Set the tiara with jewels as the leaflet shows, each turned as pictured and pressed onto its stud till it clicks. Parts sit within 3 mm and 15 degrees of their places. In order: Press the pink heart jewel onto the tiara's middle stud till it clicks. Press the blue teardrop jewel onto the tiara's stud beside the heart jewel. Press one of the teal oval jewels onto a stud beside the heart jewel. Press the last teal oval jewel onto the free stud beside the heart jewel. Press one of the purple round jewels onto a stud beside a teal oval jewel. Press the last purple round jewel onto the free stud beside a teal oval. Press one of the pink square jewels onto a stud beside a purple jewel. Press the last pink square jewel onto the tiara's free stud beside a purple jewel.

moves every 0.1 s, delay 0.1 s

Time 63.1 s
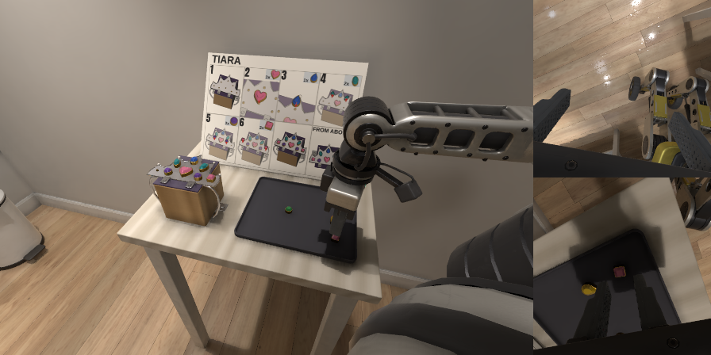C539 R537599328500600500451500413027e605539306 L396530215500600500578500562110e409502149 E461539

hold
hold
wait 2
R499507501500501500500
R499513501
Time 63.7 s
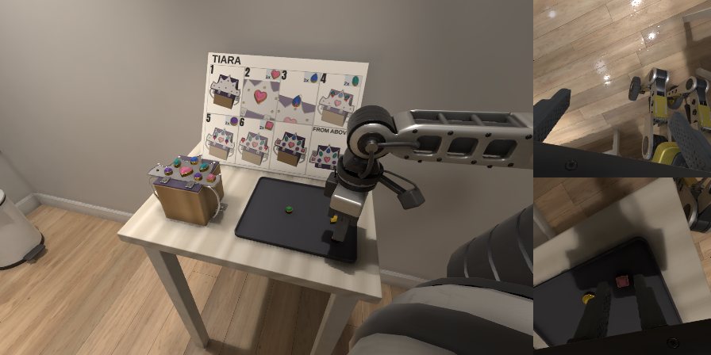C539 R539601328500600500451500413027e607540304 L396530215500600500578500562110e409502149 E461539

R500515501500501500500
R500513500
R500509500
R500505500
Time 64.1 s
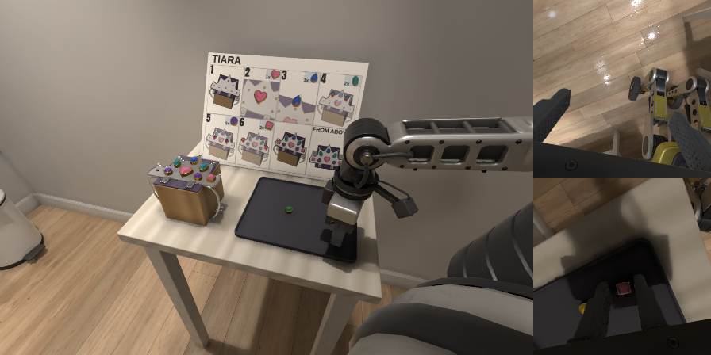C539 R539607328500600500450500414027e606539305 L396530215500600500578500562110e409502149 E461539

hold
hold
R500500500500500500480
hold
